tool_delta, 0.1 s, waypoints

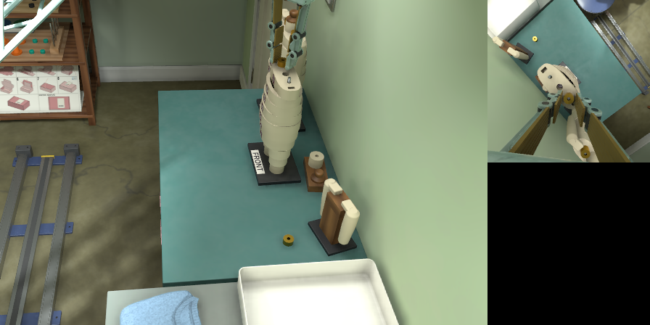R 144 680 1171, 0 100 0, -77 0 64, 34. Base. Camera 1010, 4 66 75, 100 -7 0

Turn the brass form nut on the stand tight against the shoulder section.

R500500500500500478500 B500500500
